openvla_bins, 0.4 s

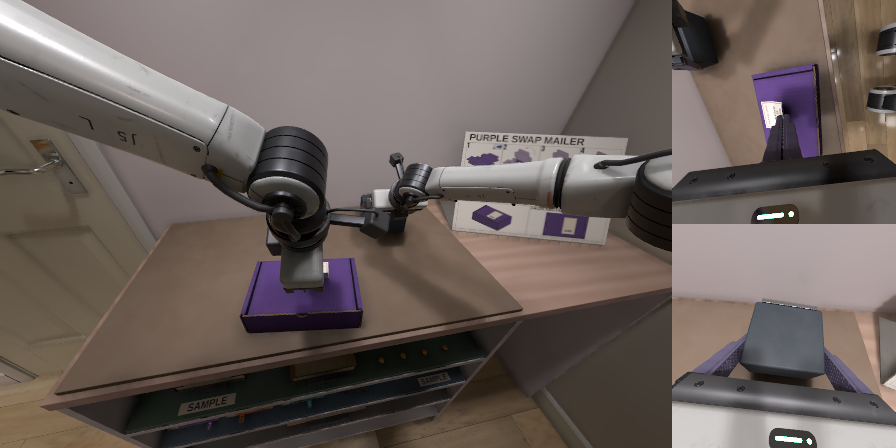R 145 -32 691, -5 19 98, 100 -5 6, 120. L -44 91 413, -2 51 86, 5 86 -51, 0. Base. Camera 436, 0 -81 -59

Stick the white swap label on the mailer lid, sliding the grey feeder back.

128 128 128 128 128 128 219 128 142 136 77 130 126 0 128 128 128
